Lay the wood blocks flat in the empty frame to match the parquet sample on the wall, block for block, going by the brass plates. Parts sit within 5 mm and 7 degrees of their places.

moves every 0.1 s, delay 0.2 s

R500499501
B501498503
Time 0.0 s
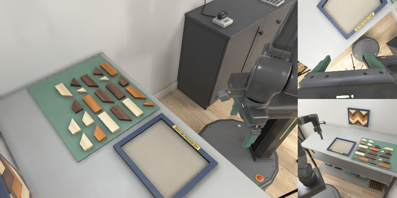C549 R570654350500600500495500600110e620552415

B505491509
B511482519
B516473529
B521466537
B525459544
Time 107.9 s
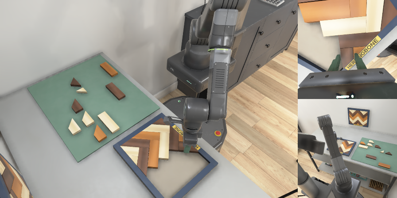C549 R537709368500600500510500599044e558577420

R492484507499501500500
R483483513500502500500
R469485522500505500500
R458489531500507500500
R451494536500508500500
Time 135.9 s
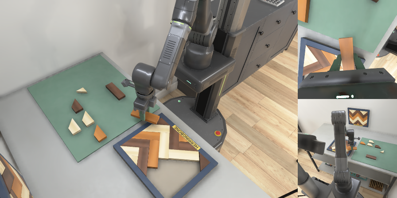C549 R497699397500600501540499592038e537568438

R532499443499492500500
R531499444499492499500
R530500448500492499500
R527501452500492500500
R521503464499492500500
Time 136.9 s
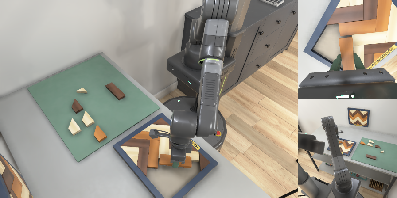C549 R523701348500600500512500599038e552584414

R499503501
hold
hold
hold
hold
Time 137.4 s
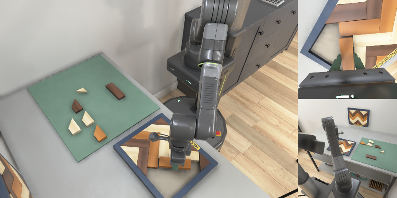C549 R523705348500600500510500599038e551586412

R500499502
R499499503
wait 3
R500499502500499500500
R499501502
R499503502
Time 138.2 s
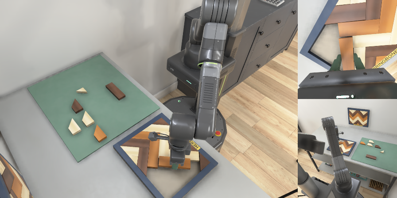C549 R523705348500600500510500599038e551586413

R499505501
R498506503
R497505505
R499503504
R499502503500500500510
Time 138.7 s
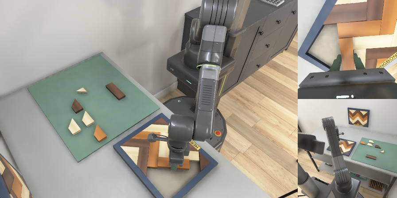C549 R522708349500600500510500600038e550587412

R499501502501500500506
hold
R499499502500500500500
hold
R501499501
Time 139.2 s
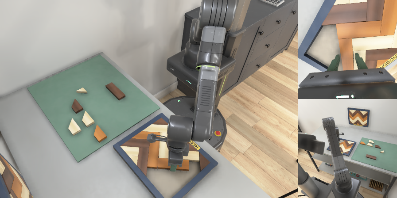C549 R522709349500600500510500600047e550588411

hold
hold
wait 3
R500493501
R499487503500500500511
R495483509500502500500
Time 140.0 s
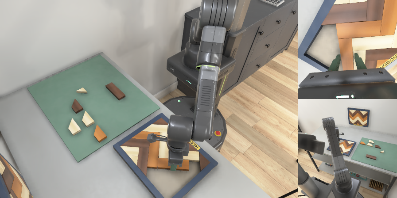C549 R522709349500600500509500600044e550588412

R489483519500504500500
R480485532500506500500
R472489544500508500500
R467494551500510500500
R465498554500511500500
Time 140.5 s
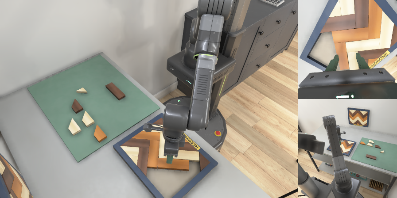C549 R517701357500600500515500599055e548581418

R465499554500511500500
R465499554500511500500
R465499555500511501500
R465499555501511501500
R465499555501511500500
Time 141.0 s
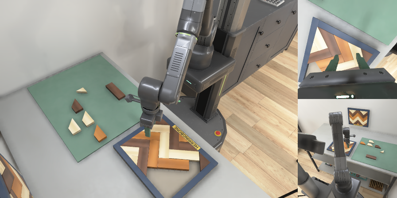C549 R498700385500600499534500594055e537572432

R465500555500511500500
R465499555500511500500
R465499555501511500500
R465499554501511501500
R465500553500511501500
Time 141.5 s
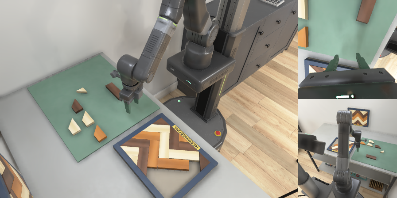C549 R479700415501600499553500585055e526567446

R467500552500511500500
R469501547501510500500
R477502535501510501500
R486504523501510501500
R494507511500507500500
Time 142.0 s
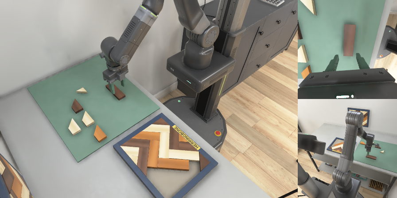C549 R461700443501600499569500572055e514567459

R498508503500504500500
R500505500
R501501500
hold
hold
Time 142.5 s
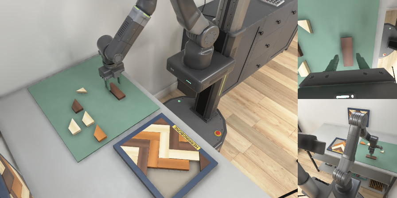C549 R457704449500600500577500564055e509569461

R501499500500501500500
hold
R501505500
R500515500
R500518501
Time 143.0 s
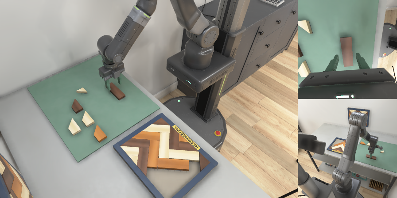C549 R457704449500600500577500563055e509569461

R501513501
R502507501500500501474
hold
hold
hold
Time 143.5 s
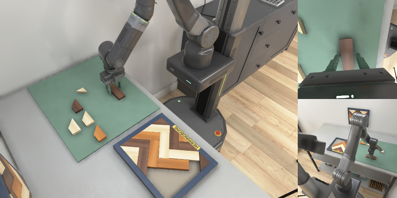C549 R457711449500600500577500563055e505573459

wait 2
R501494500
R501485500
R503478496
R507477487500498500500
R514481473500495500500
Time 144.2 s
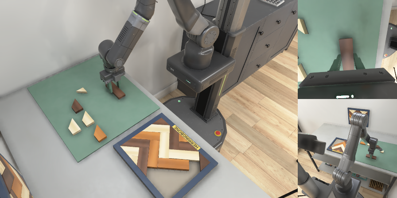C549 R457708449500600500577500563038e507572460

R522485459500493500500
R527490449500491500500
R530495444500489499500
R531498442500489499500
R532500441499489500500
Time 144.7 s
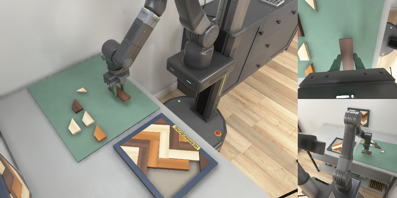C549 R466699432499600500571500571038e518567454

R532500441499489500500
R531500441499489500500
R531499441499489500500
R531499441499489500500
R531499442500489499500
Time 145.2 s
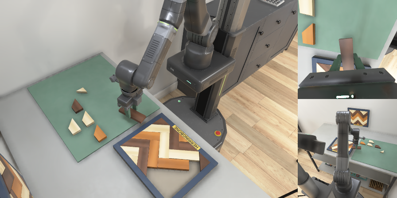C549 R482699400500600500554500584038e529570439

R530500442500489499500
R530500441499489500500
R531499442499489500500
R530499444499489500500
R528500447499489500500
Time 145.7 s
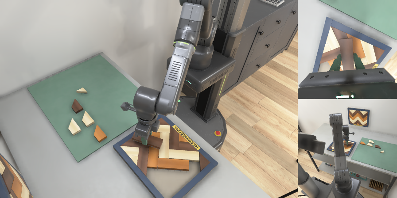C549 R498699367500600501536500593038e538578424

R523502456499490500500
R516504469500490500500
R509507483500492499500
R504510494499494499500
R500510500499497500500
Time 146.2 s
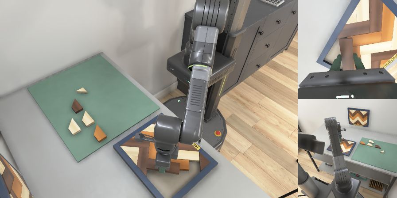C549 R512700341499600501516500599038e545590410

R500508502
R500504502
hold
R500499501
hold
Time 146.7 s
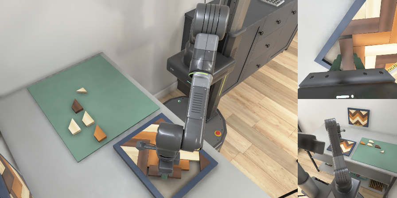C549 R513705339500600500511500599038e545593408

hold
R500503502500499500500
R499507502
R496508503500499500500
R495505504
R497503504
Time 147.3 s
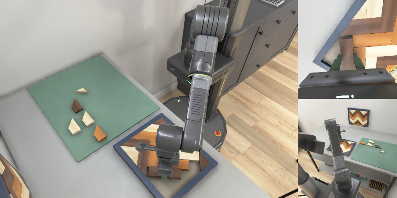C549 R512707339500600500510500600038e545594407

R499501502500500500510
R500500502500500500506
hold
R501499502
hold
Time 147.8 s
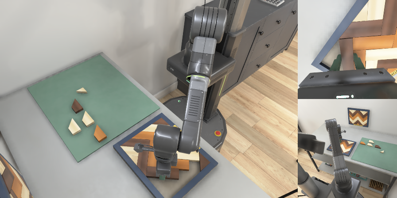C549 R511709340500600500509500600040e544595407

hold
hold
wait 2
R500493501
R499487502500501500511
R493483507500502500500
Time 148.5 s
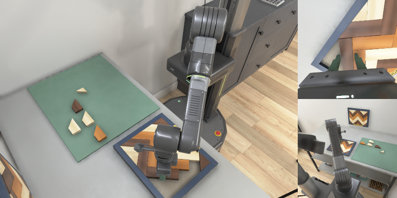C549 R511709340500600500509500600044e544595407

R484483514500504500500
R471485523500507500500
R460489532500509500500
R453493537500511500500
R451497539500512500500
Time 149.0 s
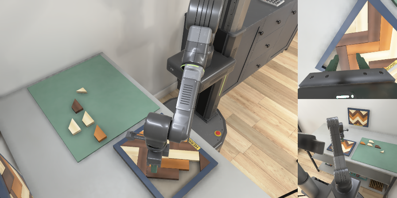C549 R502701347500600500518500598055e541590412

R450499539500512500500
R450499540500512500500
R450499540500512500500
R450499540500512501500
R450499539500512501500
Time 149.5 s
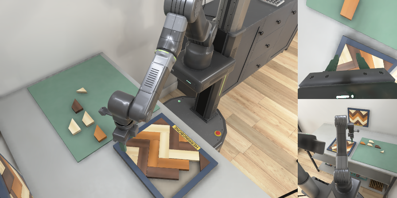C549 R475700368501600500539500592055e526585422

R450499539500513500500
R450499539500513500500
R451500539501512501500
R453500538501512501500
R457501534500512500500
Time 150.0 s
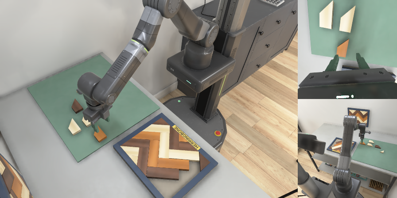C549 R448700389500600499560500580055e511586432

R467502526500511500500
R480505517500510500500
R491507508500508501500
R498507503500505501500
R501505501500503500500
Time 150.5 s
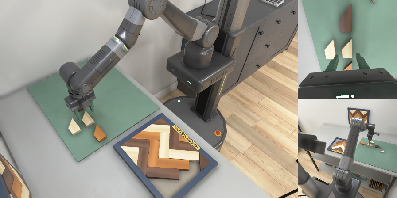C549 R430702404501600500575500566055e499591439

R501501500500501500500
hold
hold
hold
hold
hold
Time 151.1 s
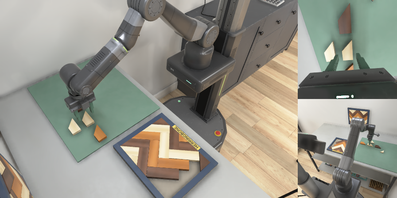C549 R430704404500600500577500564055e498592439

R501500500
hold
R501499500
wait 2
R501509500
R501518501
R501518501500501500500
R501510501500501500474
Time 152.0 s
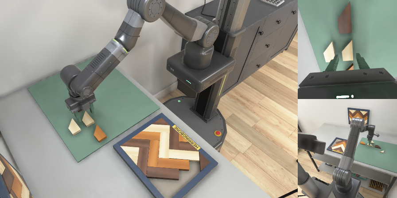C549 R430705403500600500577500564055e497593438

R501504500
hold
hold
hold
hold
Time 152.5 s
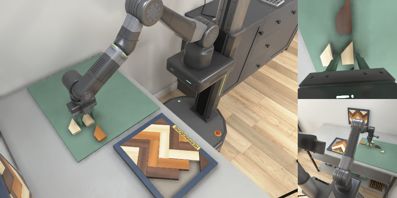C549 R430711403500600500578500563043e496596437

R500497501
R500489501
R502481500
R509477494500498500500
R517479486500496500500
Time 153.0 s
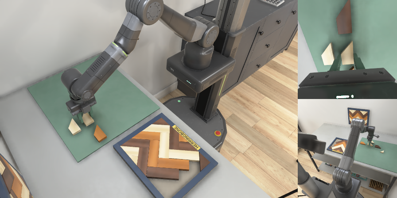C549 R430709403500600500578500563038e496595437

R529483474500493500500
R540488465500490500500
R546493459500488500500
R549497456500488500500
R550499455500488500500
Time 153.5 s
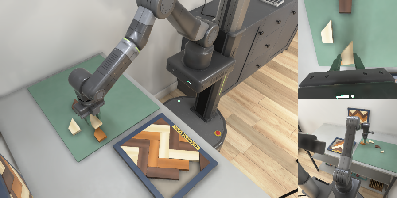C549 R441700393500600500571500571038e506588434

R550499456500488500500
R550499456500488500500
R549499456499488499500
R549499456499488499500
R549499456500488500500
